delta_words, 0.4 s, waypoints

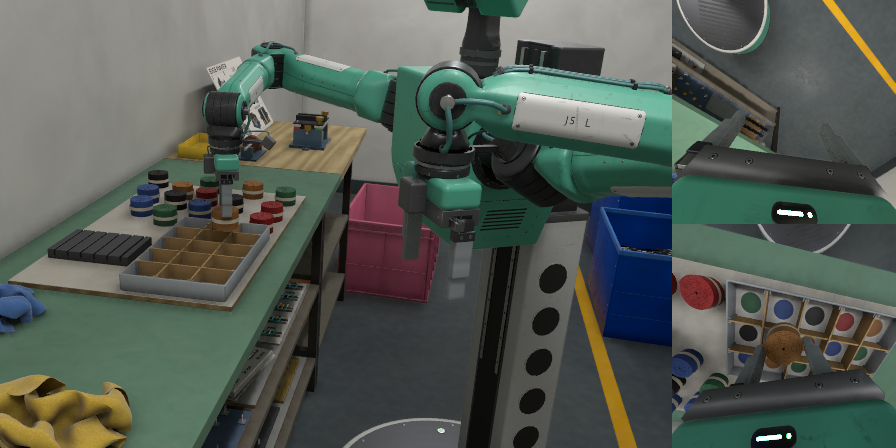R -212 474 1404, 0 100 0, 23 0 -97, 56. L 132 325 769, 0 100 0, 32 0 -95, 110. Base. Camera 594, 2 34 94, 100 -5 0

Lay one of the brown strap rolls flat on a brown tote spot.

R right 4 near 102 ccw 14 close 10 L right 0 B500500500
